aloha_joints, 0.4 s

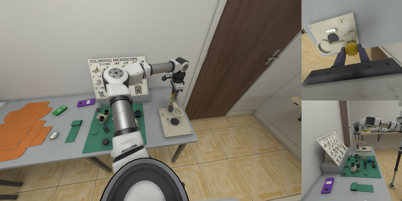R joints -18 105 97 88 75 83 -158, 748 -243 190, 0 0 -100, 100 0 0, 36. Torso joints 628. Base. Camera 250 -11 671, 69 -9 -72, -13 -99 0
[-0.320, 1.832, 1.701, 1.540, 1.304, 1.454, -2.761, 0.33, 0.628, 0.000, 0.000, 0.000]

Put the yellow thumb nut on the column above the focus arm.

[-0.317, 1.817, 1.718, 1.545, 1.318, 1.437, -2.766, 0.24, 0.628, 0.000, 0.000, 0.000]
